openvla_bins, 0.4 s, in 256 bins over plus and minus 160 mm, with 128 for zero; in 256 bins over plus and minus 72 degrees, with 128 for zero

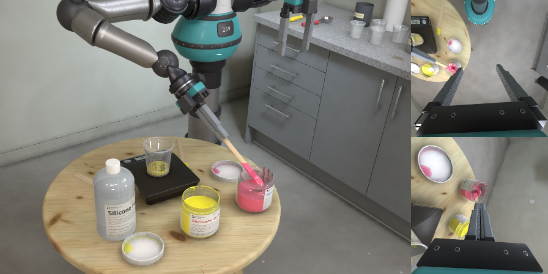R 41 -5 1179, 62 78 -1, 59 -48 -65, 1. L 229 -231 1226, -5 87 50, 79 -26 55, 80. Camera 744, 5 -87 -50

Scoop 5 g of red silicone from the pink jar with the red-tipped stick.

121 100 119 128 128 128 1 128 128 128 128 128 128 255
